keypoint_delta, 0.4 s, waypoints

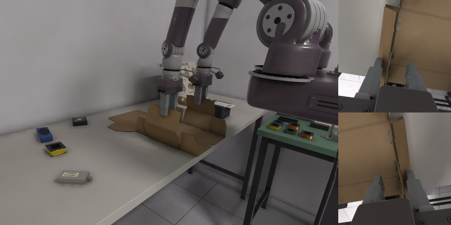R 160 241 965, 1 100 1, 62 -1 79, 40. L 14 242 780, 0 100 -1, 61 1 79, 40. Base. Camera 379, 2 30 95, 100 -7 0

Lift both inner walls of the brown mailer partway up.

R530495541494499493500501500 L468494459500500502505502509 B500500500
